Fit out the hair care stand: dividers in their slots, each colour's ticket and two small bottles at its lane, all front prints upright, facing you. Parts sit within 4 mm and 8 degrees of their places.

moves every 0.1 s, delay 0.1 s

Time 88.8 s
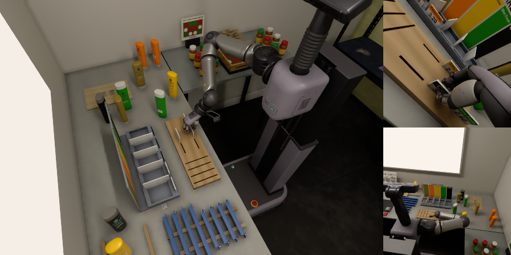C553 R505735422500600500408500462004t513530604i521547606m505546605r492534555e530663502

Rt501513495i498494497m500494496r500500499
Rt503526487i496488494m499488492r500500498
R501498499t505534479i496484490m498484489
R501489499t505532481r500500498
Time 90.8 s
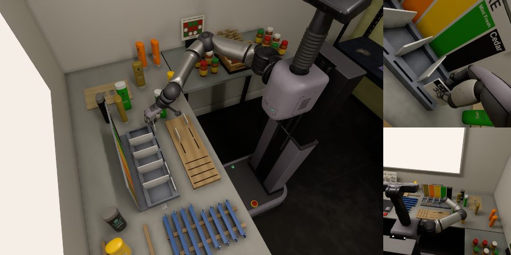C553 R460722421491599507409495460000t513534603i519544605m506544604r492535548e522658490

hold
R501504499
hold
hold
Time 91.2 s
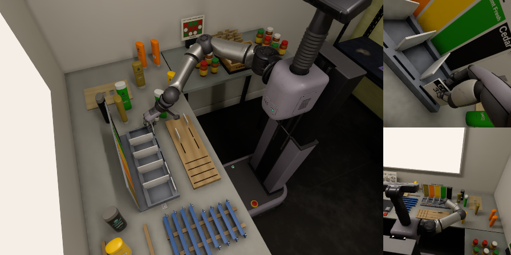C553 R458727421490599508409494460000t513534603i519544605m506544604r492535548e521659489

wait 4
R501499499
Rt504531482i497483492m498482489r500501499
hold
hold
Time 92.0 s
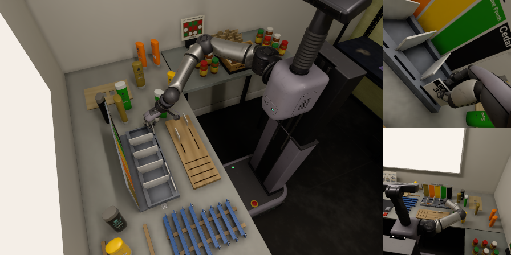C553 R458727421490599508409494460000t513534603i519545605m505544605r492536547e521660489

R500501498500499500500
R499503498500498499500
R499505498
R500505499
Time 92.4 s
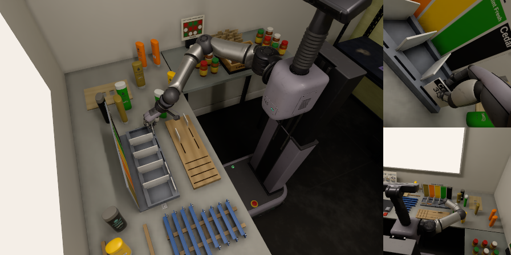C553 R458727421490599508409494459000t513534603i519545606m505543605r492536547e521660489

R501506498
R501506498
hold
R501503499
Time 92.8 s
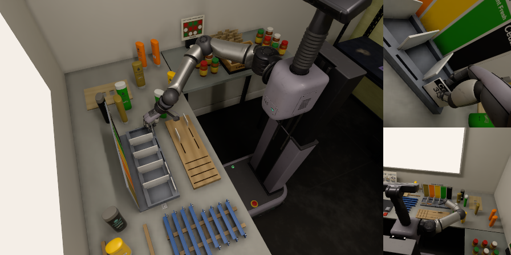C553 R458729421491599507409495458000t513534603i519545606m505543605r492536547e520660488

hold
hold
R501499501498499500500
R501497502496499499500
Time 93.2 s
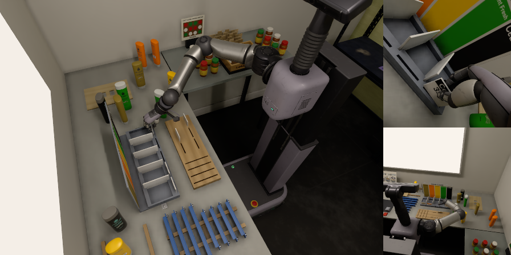C553 R458729420491599507409495458000t513534603i519545606m505544605r492536547e520660488

R500496503494497499500
R499496504492497499500
R499497504491496499500t503530482m499483489
R499497504491497499500
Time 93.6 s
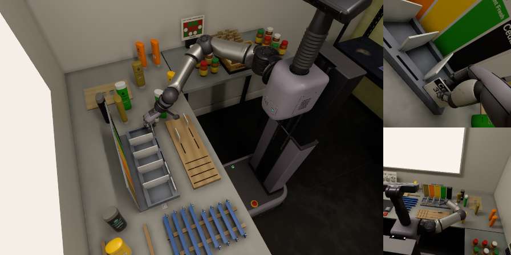C553 R458729421492600502410493456000t513534603i519545606m505543605r492536547e521660490

R500498503493497499500
hold
hold
hold
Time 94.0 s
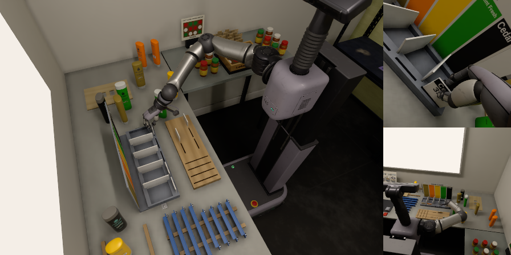C553 R458728422493600493412491454000t513534603i519545606m505543605r492536547e523660493

hold
hold
R501499500497500499500
R501500500494500499500
R501500500492499499500
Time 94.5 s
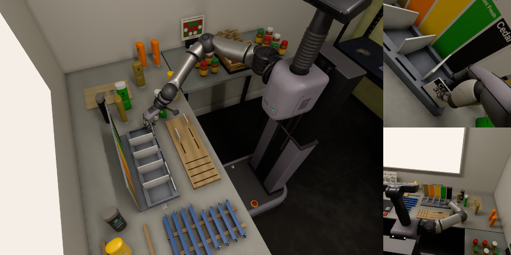C553 R458728422493599492412491454000t513534603i519545606m505543605r492536547e523660493

R500500501492499499500e505505506
R500502501493499499500
R500504501
hold
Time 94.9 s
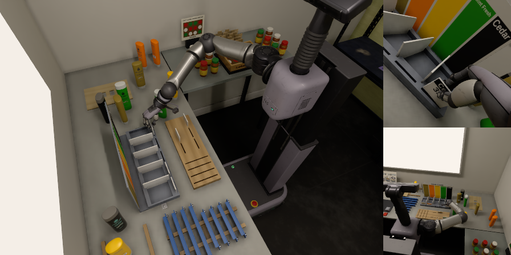C553 R457729422495599484412488454000t513534603i519545606m505543605r492536547e524661494

Rt502530483m499482488
hold
hold
R501500500501500500500
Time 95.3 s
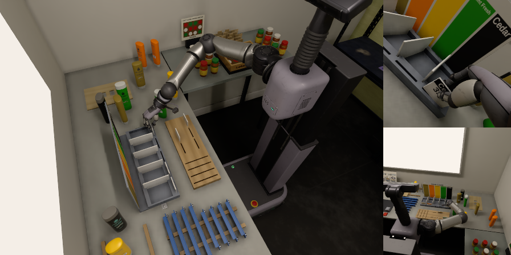C553 R457730422495598482412487454000t512534603i519545606m504543605r492536547e525662494

R501501499502501501500
R501502499504501502500
R502503498505501503500
R502504498506501503500
R501505498506501503500
